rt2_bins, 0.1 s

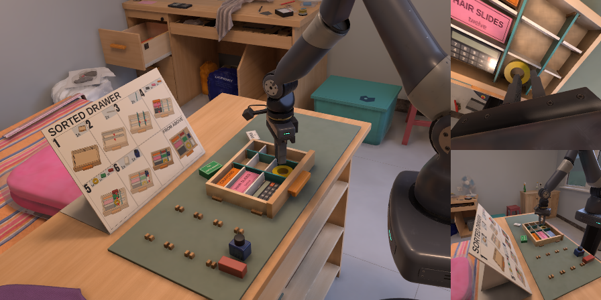R 451 -207 68, 0 -1 -100, 45 -89 1, 20. Base. Camera 284 801 741, 26 -81 -53, -96 -26 -7

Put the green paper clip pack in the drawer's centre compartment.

0 136 130 133 128 128 133 209 128 128 128
